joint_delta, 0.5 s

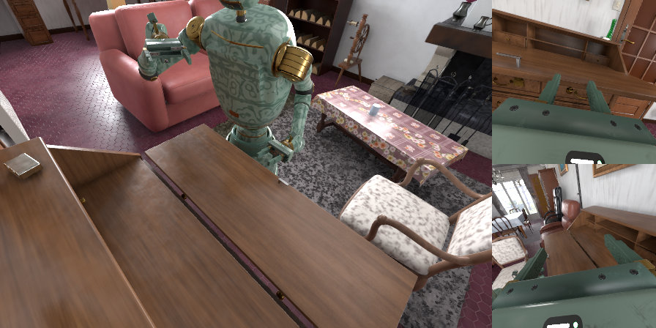R joints 56 39 -23 146 -132 65 -3, 463 -46 1106, 43 90 -10, 90 -43 5, 110. L joints -42 -9 20 121 -49 53 -152, 324 279 778, 98 -14 12, -14 -99 -1, 50. Torso joints 217. Camera 922 606 1406, -58 -41 -70, -62 78 6

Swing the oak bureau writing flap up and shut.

R498501500500500499500500 L507501496455487483498500
